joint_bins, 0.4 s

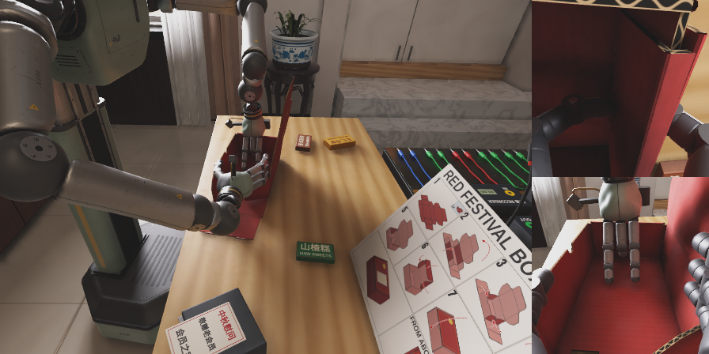R joints 47 55 -90 88 -4 56 129, 459 -100 104, -2 100 -3, 100 2 8, 116, tips 0 -68 145, 23 66 147, 0 66 147, -23 65 146. L joints 87 20 -117 103 -69 -14 80, 464 119 19, 8 12 -99, 3 99 12, 10, tips 0 15 129, 23 -103 129, 0 -13 130, -23 -101 131. Torso joints 733. Base. Camera 619 -817 586, -10 81 -58, 99 15 3

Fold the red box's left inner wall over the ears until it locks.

128 128 128 128 128 128 128 235 128 128 128 128 128 128 128 128 128 128 128 128 124 121 126 119 126 128 127 0 128 124 125 128 131 130 128 135 124 128 130 130 128 128 128 128
